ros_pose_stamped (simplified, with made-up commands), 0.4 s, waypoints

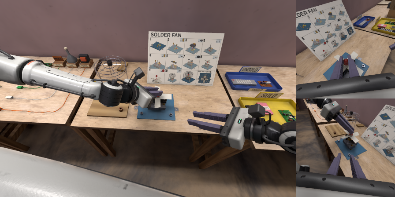R 418 -104 138, 36 73 -57, 90 -44 0, 34. L 520 60 143, 68 -45 -58, -56 -83 -1, 17. Base. Head 13 51. Camera 143 17 561, 61 14 -78, 23 -97 0
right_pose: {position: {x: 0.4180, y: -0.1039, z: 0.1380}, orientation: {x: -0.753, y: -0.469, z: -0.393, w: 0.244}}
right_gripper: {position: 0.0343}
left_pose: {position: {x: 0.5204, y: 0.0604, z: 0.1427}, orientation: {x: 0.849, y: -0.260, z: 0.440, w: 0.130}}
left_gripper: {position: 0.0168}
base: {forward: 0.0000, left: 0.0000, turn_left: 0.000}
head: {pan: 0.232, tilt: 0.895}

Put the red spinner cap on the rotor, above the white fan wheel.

right_pose: {position: {x: 0.4182, y: -0.1038, z: 0.1379}, orientation: {x: -0.753, y: -0.469, z: -0.393, w: 0.244}}
left_pose: {position: {x: 0.5202, y: 0.0606, z: 0.1258}, orientation: {x: 0.852, y: -0.261, z: 0.435, w: 0.131}}
left_gripper: {position: 0.0000}
base: {forward: -0.0001, left: 0.0000, turn_left: 0.000}
head: {pan: 0.230, tilt: 0.894}
